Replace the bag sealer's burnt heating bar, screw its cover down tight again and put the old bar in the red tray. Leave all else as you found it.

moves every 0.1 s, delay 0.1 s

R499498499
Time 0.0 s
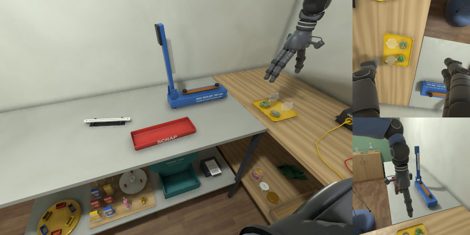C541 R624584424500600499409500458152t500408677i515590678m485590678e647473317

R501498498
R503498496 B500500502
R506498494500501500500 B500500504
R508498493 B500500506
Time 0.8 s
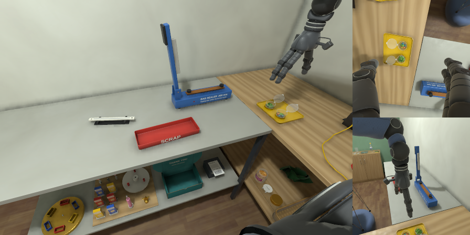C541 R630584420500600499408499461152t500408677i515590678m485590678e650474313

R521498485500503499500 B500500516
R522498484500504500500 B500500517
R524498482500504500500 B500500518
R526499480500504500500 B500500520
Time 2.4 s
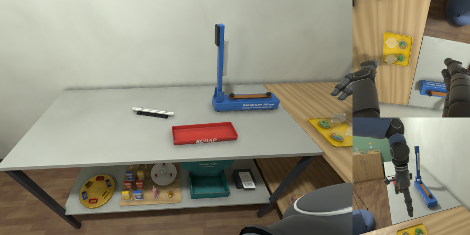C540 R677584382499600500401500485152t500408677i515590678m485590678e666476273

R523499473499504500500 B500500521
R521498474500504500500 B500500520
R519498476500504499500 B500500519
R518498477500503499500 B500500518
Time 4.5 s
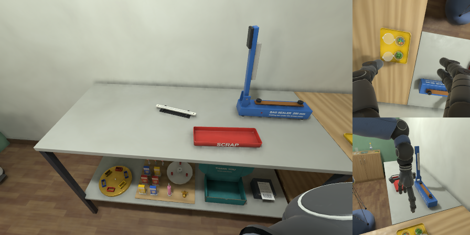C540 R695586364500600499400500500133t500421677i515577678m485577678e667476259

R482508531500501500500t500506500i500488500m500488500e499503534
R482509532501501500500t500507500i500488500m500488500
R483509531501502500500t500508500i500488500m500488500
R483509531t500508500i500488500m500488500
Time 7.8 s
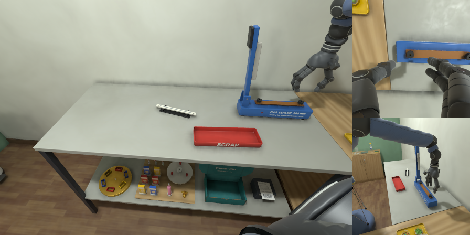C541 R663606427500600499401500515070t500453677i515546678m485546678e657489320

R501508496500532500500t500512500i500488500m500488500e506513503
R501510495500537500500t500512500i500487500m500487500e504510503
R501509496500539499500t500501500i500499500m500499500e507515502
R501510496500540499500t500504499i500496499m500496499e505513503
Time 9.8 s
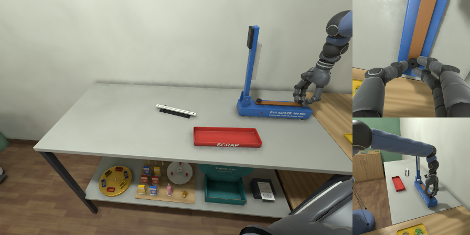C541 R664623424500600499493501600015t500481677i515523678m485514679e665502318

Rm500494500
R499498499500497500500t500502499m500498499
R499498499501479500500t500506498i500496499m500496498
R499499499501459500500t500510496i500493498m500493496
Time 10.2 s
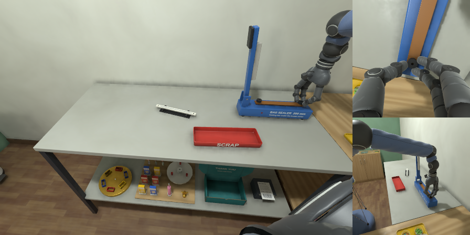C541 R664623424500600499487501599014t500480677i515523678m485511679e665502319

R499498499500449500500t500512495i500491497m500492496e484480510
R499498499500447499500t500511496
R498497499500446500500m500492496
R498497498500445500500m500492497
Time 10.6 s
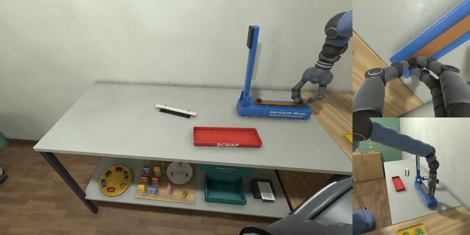C541 R664623425500600500430500571011t500482676i515522678m485511678e659493320

R498498498500444500500e479480512
R498497497500444500500
R498497497500445500500
R499498498501445500500
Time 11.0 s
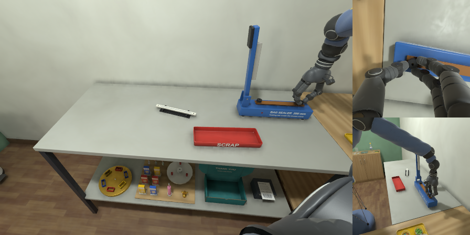C541 R664623425500600500401500487011t500482676i515522678m485511678e650483324

R499498498501444500500e475484516
R499498497500444500500
R500498498500445499500
R500498498500445499500
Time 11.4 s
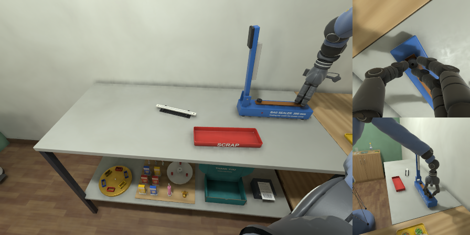C541 R664623425500600500442500418011t500483676i515522678m485511678e639474329

R501498498501445500500
R501498498501444500500
R502498498500444500500
R502498499500444499500e470496523
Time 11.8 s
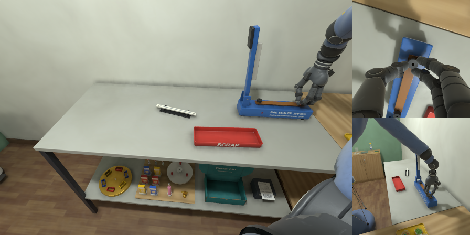C541 R663622425499600500521500402011t500483676i515522678m485511678e628468335

R502498500501445499500
R502498500501445500500
R502498500501444500500
R502498501501446500500
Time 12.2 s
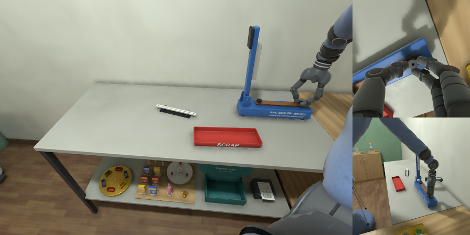C540 R663623425500600499580500440011t500483676i515522678m485511678e616465343

R502498501501463500500
R501498502501484500500
hold
hold
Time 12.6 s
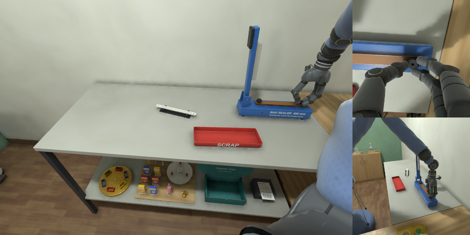C540 R663623424499600499600501490011t500483676i515522678m485511678e608465348

R500497502501497499500t500509497i500493498m500493497
R500495502501495499500t500504499i500497499m500497499e503505502
R500494502501499500500t500499500i500501500m500501500e509504498
R500494502501508500500t500498500i500502500m500502500e515504494
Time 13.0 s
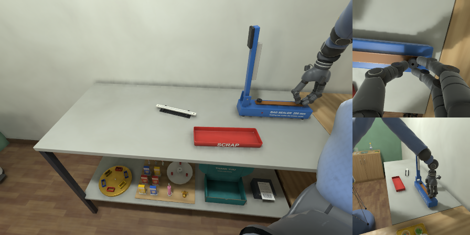C541 R663622424500600499600500494012t500482677i515522678m485511678e607464348

R500494502501527500500t500497500i500503500m500503500e522505490
R500495502500546500500t500496500i500504500m500503500e529507487
R500496501500554500500t500492500i500508500m500513499
R500498500500556499500i500504500m500514498
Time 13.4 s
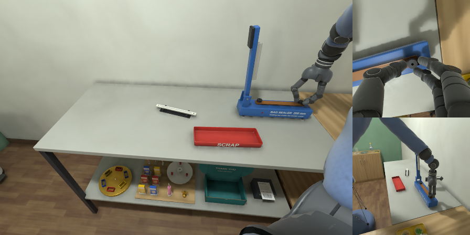C541 R663621425499600500591501458019t500479677i515525678m485516679e615464342

R501498500500556499500i500501500
R501498500500555500500i500497500m500504500
R501498499500555500500m500500501
R500498498500555500500m500498501
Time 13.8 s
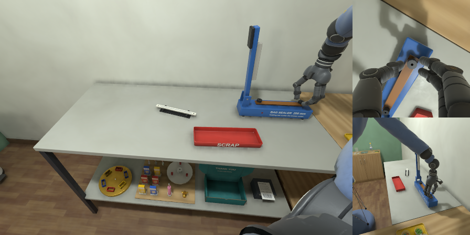C541 R664621425499600500521500402033t500472677i515528678m485528678e628467335

R500498499500555500500
R500498498500555500500
R501498498499555500500e523522495
R500498498499555500500
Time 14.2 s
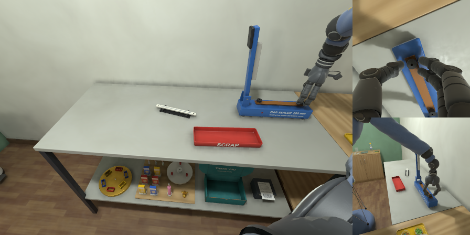C541 R664621425500600501451500413032t500472677i515526678m485527678e641474328

R500498498500555500500
R500499497500555500500
R500499497500555500500
R499499497499555500500e518526499
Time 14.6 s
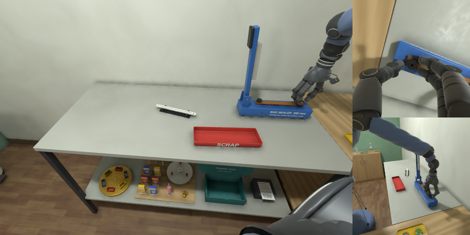C541 R664621425500600501403500477032t500472677i515526678m485527678e651483323

R499498498499554500500
R499497498500552500500t500504500i500497500m500496500
R499499497500552500500t500506500i500495500m500495500
R499499497500552500500m500494500e513527501
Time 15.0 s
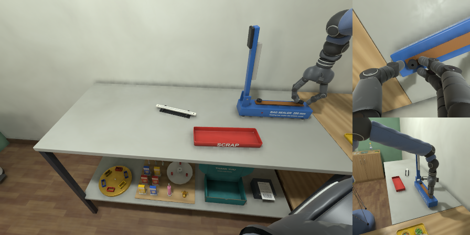C541 R664621424500600500422500562029t500474677i515525678m485525678e660493319

R498499498500552500500t500506500i500495500m500494500
R498499498500551501500t500506500i500495500m500494500
R498499498500537501500t500506500m500494500
R499499499499517500500t500506499i500495500m500500499
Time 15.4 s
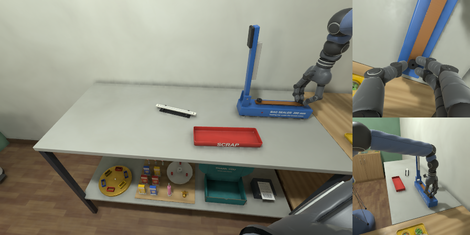C541 R664621424500600501485499599015t500481677i515519678m485519679e666503317

Rt500501499i500501500m500498499
Rt500505498i500498499m500495498
Rt500508497i500495498m500491498
R500498498501486500500m500492498e496495504
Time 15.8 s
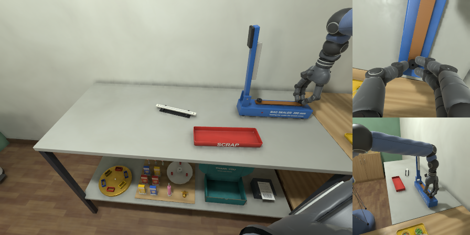C541 R664621424500600499493501600013t500483677i515518678m485518678e667505318

R500498499501465500500
R500498499500452500500i500495498
R500499500500448500500t500505498i500497499m500495498
R500498500501448500500t500504499i500498500m500496499e484480510
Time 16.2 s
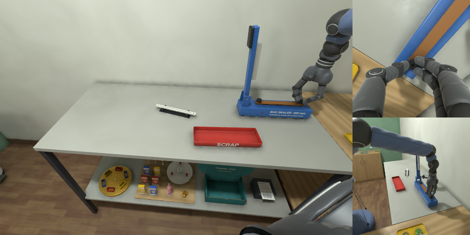C541 R664621424500600500444500583010t500484676i515517677m485517678e663499319

R500498500501448500500t500504498i500499500
R499499500500447499500
R499499500500446500500t500505498
R499498500501445500500
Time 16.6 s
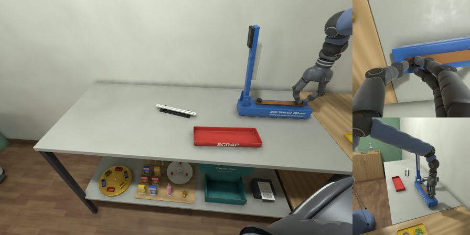C540 R664621425500600499404500529011t500483676i515516677m485517678e656489322

R499498499501445500500
R499499499501445500500e477483515
R498499500500445500500
R498498499500445500500
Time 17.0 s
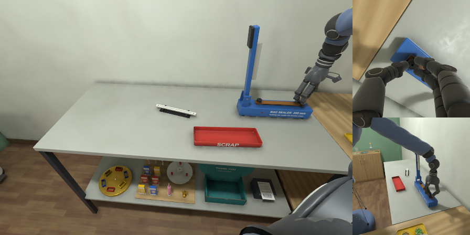C541 R664621425500600500419500441011t500483676i515516677m485516678e647479326

R498499499501446500500
R498499499501446500500
R498498498500445500500
R497499498500445500500
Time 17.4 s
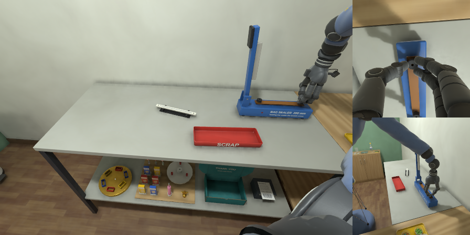C541 R664621426500600500488500401011t500483676i515516677m485516678e635471331

R497499498501445500500
R498499497501446500500
R499499497500446500500e473497521
R499499498500445500500
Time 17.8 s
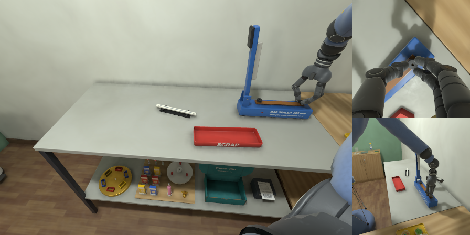C541 R663621425500600500564500423011t500483676i515517677m485516678e624466337

R499499498500445500500
R499499497500453500500t500503499m500498499
R500500498500472500500t500501500i500499500m500499500
R500501498501490501500t500498500i500501500m500501500e508508502
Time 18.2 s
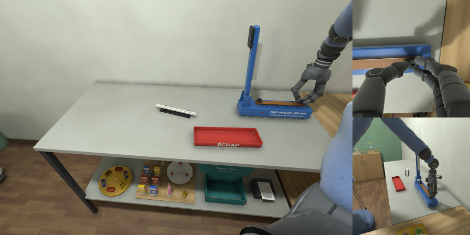C541 R663621425501600499599499485011t500483676i515517678m485517678e611463345

R500501498501500501500t500497500i500503500m500502500e517508497
R500501499500512500500t500496500i500504500m500504500e521509495
R500501500500533500500t500493500i500507500m500507500
R500500500500549500500t500491500i500510501m500510500
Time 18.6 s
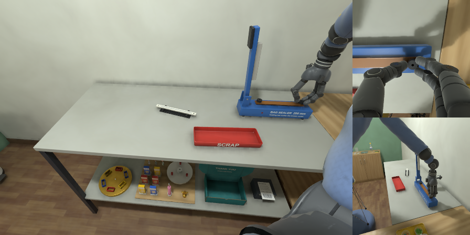C541 R663622425500600500597500477018t500480677i515520677m485520678e614464343

R501497500500554500500t500493500i500510501m500507500
R500496500500555500500i500503501m500503500
R500497499500555500500t500499500
R500498499500554500500
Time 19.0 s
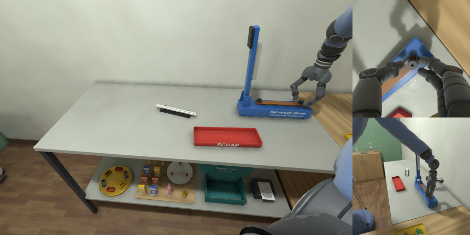C541 R663622425500600500550500414033t500472677i515529678m485527678e627467335

R501499499500554500500
R501499499500555500500e525521494
R500498498500555500500
R500497499500554500500
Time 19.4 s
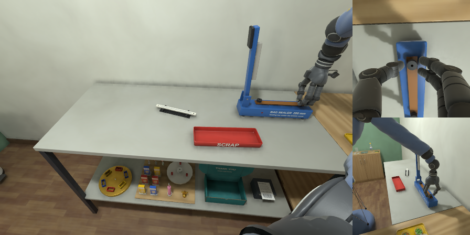C541 R664622425499600500471500404033t500472677i515527678m485527678e639474329

R501498498499554500500
R501499498499554500500
R499499498500555500500
R499499497500555500500
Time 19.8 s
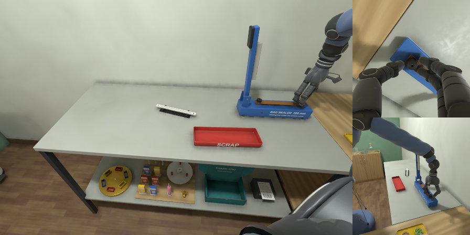C541 R664622425500600500411500455033t500472677i515527678m485527678e650482324

R500498497499554500500e517526499
R500498498499554500500
R499498498500553500500
R498499497500552500500t500505500i500494500m500494500
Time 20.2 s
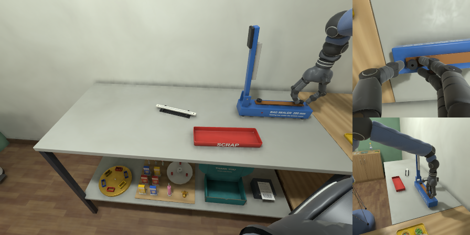C541 R664622425500600500406500534033t500472677i515527678m485527678e659493320

R499499497500552500500e512526501
R499499498499552500500t500505500i500494500
R498499498500551501500t500505500i500494500m500494500
R498499498500548500500t500505500i500494500m500494500
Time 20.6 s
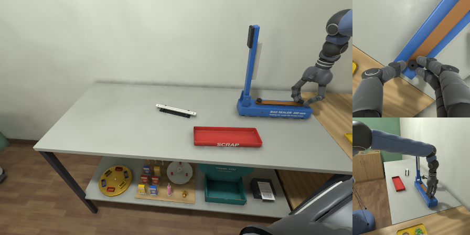C541 R664622425500600500457500590022t500477677i515521678m485521678e665502318

R499499498500531500500t500505500i500494500m500494500
R499499498500512500500t500501500i500498499m500498499
R499498498t500504498i500496498m500496498
Rt500508497i500494497m500494497
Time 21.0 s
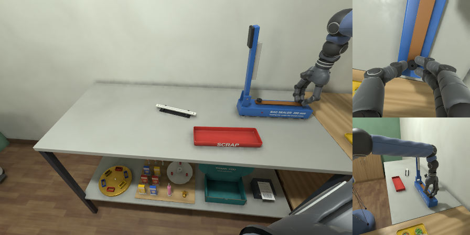C541 R663622424500600500493500600016t500480677i515518679m485519679e668509317

R500498499500497500500t500509496i500492497m500492497
R500498499500481500500m500491497e494493507
R500498499500462500500t500510496i500492497
R501497499500451499500
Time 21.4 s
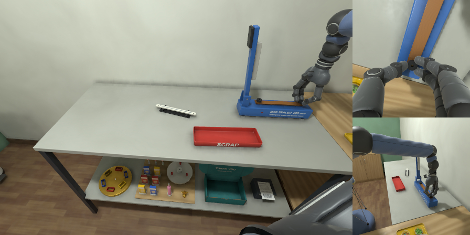C541 R663622424500600500474500597013t500481676i515517678m485517678e667507317

R501497500500448499500
R501497500500448500500e485480509
R500497500501448500500
R500497500501447500500
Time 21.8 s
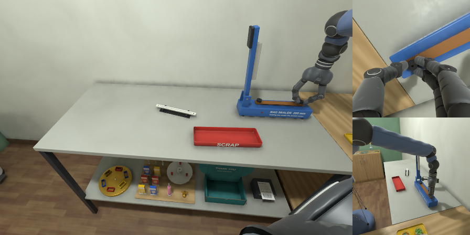C541 R664622425500600499415500552013t500481676i515517678m485517678e662498320

R500497500501446500500
R499497500500445500500e479479513
R499497500500445500500
R499498500501446500500
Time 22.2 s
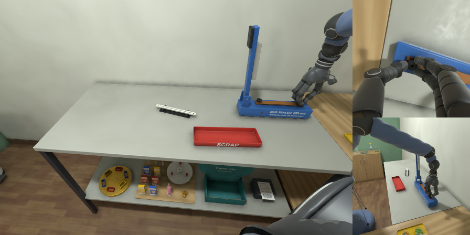C541 R664622425500600499404500474013t500481676i515517678m485517678e654488323

R498497500501446500500
R498497500501445500500
R498498500501445500500
R498498499501445500500e474485517
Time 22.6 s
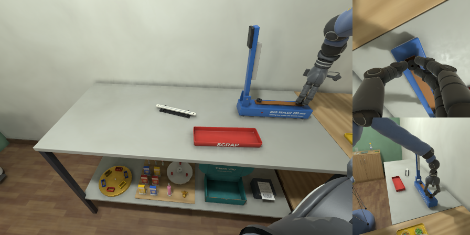C541 R664622426500600499453499412013t500481676i515517678m485517678e645478327

R498498499501445499500
R498497499501446499500
R498497499500445500500
R498498498500445500500
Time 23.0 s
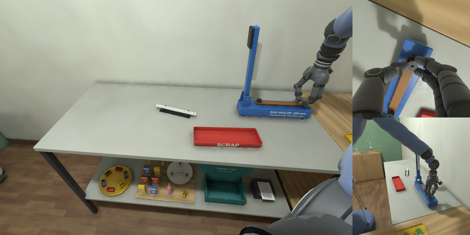C541 R664622426500600500522500403013t500481676i515517678m485517678e633470333

R498498498501445500500
R498498498501446501500
R499498498500446500500
R499497498500456500500t500505499i500496499m500496499
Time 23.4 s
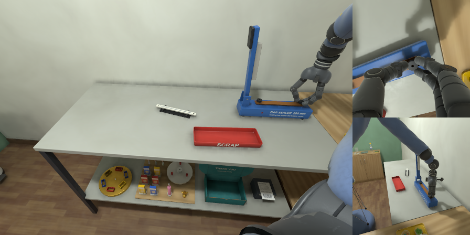C541 R663622425500600500591500459013t500482676i515517678m485517678e621466339

R499497498500476500500t500499500i500500501m500499500e496505507
Rt500498500i500501500m500501500
R500497499501502501500t500497499i500502499m500502499e514508497
R500497499501516500500t500497499i500504499m500504499e521509494
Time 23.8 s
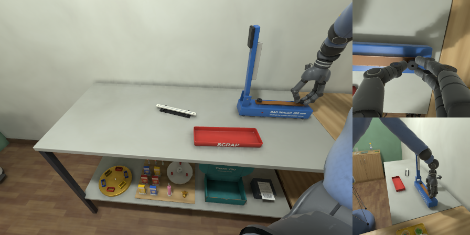C541 R663622425500600499599500489016t500480676i515519678m485519679e615464342

R500497500500536500500t500494500i500508499m500508499
R499498500500550500500t500494501i500507500m500507500
R500499499500555500500
R501498499500555500500
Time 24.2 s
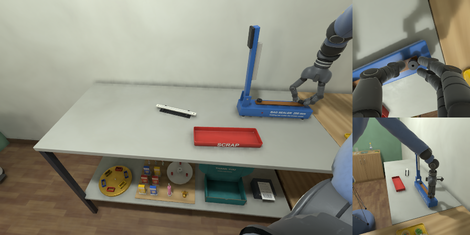C541 R663622425500600500578500438029t500474676i515526678m485526678e625467337

R501498500500554500500
R500498500500554500500t500499500
R500498499500555500500
R501498498500555500500
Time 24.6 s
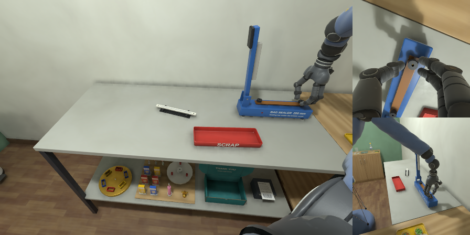C541 R664622426500600500508500400032t500472676i515527678m485527678e637473330

R501498498500554500500
R500498498500554500500
R500498498499555500500
R500499498499552500500e518525499
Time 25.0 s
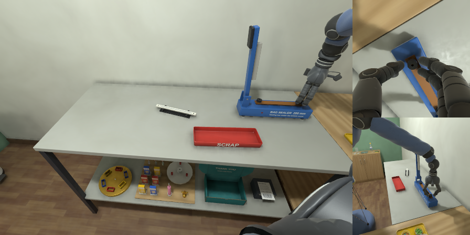C541 R664622426500600501433501426032t500472676i515527678m485527678e649481324

R500499498500546500500e512519501
R500498498500543500500e509516501
R500497497500546500500
R499499497500550500500
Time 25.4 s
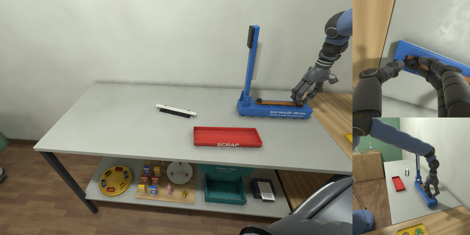C541 R664621425500600500401500487032t500472676i515527678m485527678e655488322

R499499498500551501500e515526500
R499499498499552501500t500501500i500499500m500499500
R498498497499552500500t500505500i500496500m500496500
R498499497500552500500
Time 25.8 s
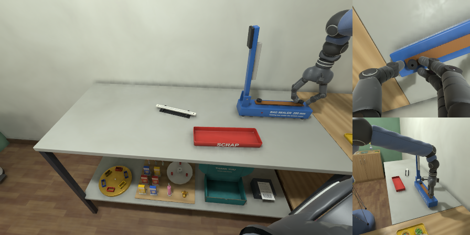C541 R664622425500600500420500560031t500473676i515526678m485527678e662498319

R499499498500551500500t500505500i500496500m500496500
R499499498500551500500t500505500i500496500m500496500e508524503
R498499498500541500500t500505500i500496500m500496500
R499498498500521500500t500505500i500496500m500496500
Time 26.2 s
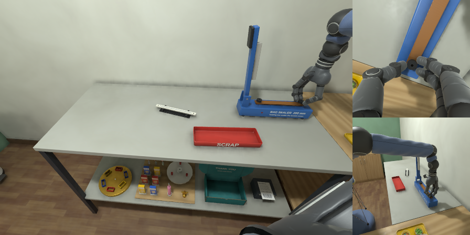C541 R664622425500600500475500597021t500478676i515522678m485522678e668508317

Rt500499500i500496500m500496500
Ri500501500m500496500
Rm500499500
R499499498500490500500t500507498i500498499m500499499
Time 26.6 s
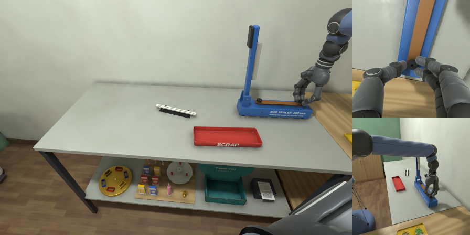C541 R664622425500600500493500600018t500478677i515520678m485518678e669509317

R499498498500471500500t500511497i500494499m500497499
R500498499500456500500t500508498i500495499m500498499
R500498500500450499500i500495499m500496499
R499498500500448499500t500507497i500494498m500495498e486480509
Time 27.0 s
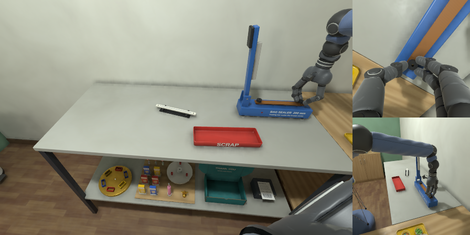C541 R664622425500600500457500590015t500481677i515520678m485518678e666505318

R499498500500448500500t500509497i500493498m500494498
R500498500500448500500t500511496i500492497m500494498
R499498500501448500500m500494498
R499497500501447500500e483480510
